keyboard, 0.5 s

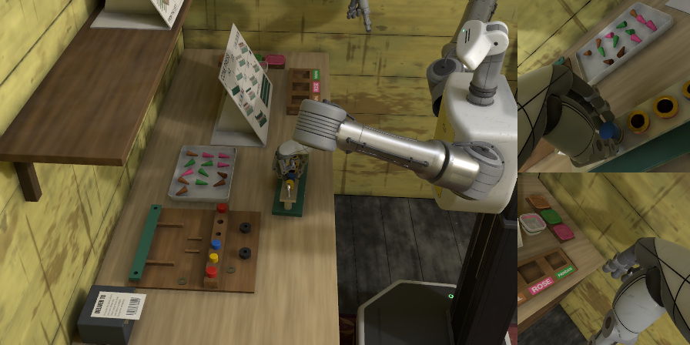R 342 858 1953, 0 100 0, -31 0 95, 104, tips 9 -10 133, 25 112 135, 7 113 135, -11 113 131. L 90 1099 1407, 1 100 -2, 100 -1 -7, 21, tips 15 -30 134, 26 -67 135, 7 -66 136, -11 -47 60. Base. Camera 1189, 0 61 79, 100 0 0

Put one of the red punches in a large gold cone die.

L> a56 r30 s27 q1 z22 thumb -2 9 0 index 0 -13 1 middle 0 -15 0 ring 0 1 6
